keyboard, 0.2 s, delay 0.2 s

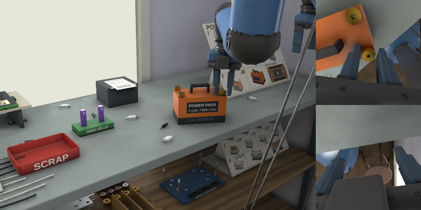R 541 228 1190, 0 100 0, 80 0 60, 94. L 200 312 944, 0 100 0, 93 0 -36, 30. Base. Camera 417, 0 36 93, 100 0 0

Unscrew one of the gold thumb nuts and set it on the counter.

L> f1 e26
